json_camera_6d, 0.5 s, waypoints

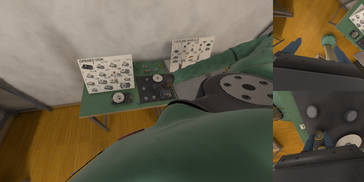R 222 36 852, 0 53 85, -15 -84 52, 32. L -681 -8 153, 0 53 85, 85 -44 28, 110. Base. Head -32 58. Camera 770, 0 -53 -85
{"right": {"position": [0.222, 0.036, 0.852], "rotation": [-0.989, 0.127, -0.079, -0.150, -0.839, 0.524], "gripper": 0.032}, "left": {"position": [-0.681, -0.008, 0.153], "rotation": [-0.524, -0.722, 0.452, 0.852, -0.443, 0.279], "gripper": 0.110}, "base": [0.000, 0.000, 0.000], "head": [-0.551, 1.008]}

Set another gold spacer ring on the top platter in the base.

{"right": {"position": [0.177, 0.013, 0.809], "rotation": [-0.989, 0.127, -0.079, -0.150, -0.839, 0.523], "gripper": 0.022}, "left": {"position": [-0.681, -0.008, 0.153], "rotation": [-0.524, -0.722, 0.452, 0.852, -0.444, 0.278], "gripper": 0.110}, "base": [0.000, 0.000, 0.000], "head": [-0.548, 1.007]}
